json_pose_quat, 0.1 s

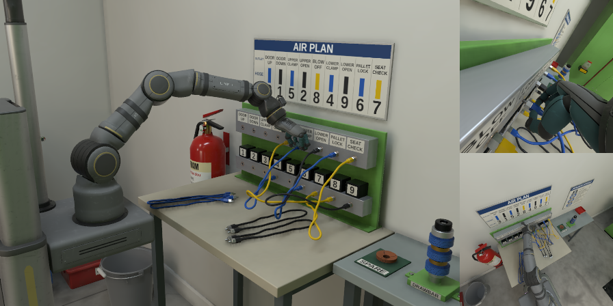R 633 -197 1048, 35 2 -93, 6 -100 0, 1, tips 15 28 90, 16 47 91, 5 38 53. Base. Camera -341 -1123 1426, 58 77 -28, 80 -60 0
{"arm": {"position": [0.633, -0.197, 1.048], "rotation": [0.007, -0.983, -0.030, -0.180], "gripper": 0.001, "thumb": [0.015, 0.028, 0.090], "index": [0.016, 0.047, 0.091], "middle": [0.005, 0.038, 0.053]}, "base": [0.000, 0.000, 0.000]}

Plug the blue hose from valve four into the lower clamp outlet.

{"arm": {"position": [0.635, -0.196, 1.049], "rotation": [0.006, -0.983, -0.031, -0.181], "gripper": 0.000, "thumb": [0.018, 0.052, 0.074], "index": [0.021, 0.025, 0.073]}}
